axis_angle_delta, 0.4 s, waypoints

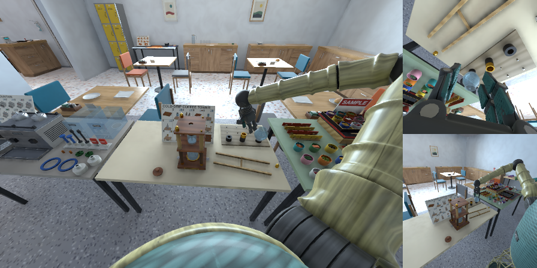R 582 -604 257, 0 -42 -91, 100 -2 1, 50. Base. Head -27 41. Camera 126 -39 772, 67 -34 -66, -45 -89 0

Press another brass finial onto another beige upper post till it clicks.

position: -8.0 -7.5 -5.8; rotation: -0.28 0.09 -0.96 25.5
base: 0.0 0.0 0.0
